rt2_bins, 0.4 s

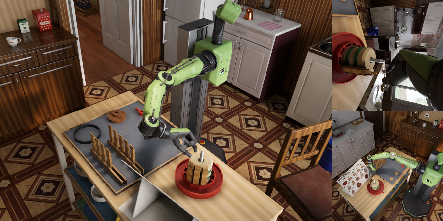R 432 -621 218, 80 5 -60, -1 100 7, 10, tips 15 29 124, 15 65 125, 6 43 74, -10 40 66. Base. Camera 974 -1348 1093, -56 58 -59, 70 71 3

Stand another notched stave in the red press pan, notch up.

0 128 128 128 128 128 128 229 128 128 128 128 128 128 128 128 128 128 128 128 127 128 125
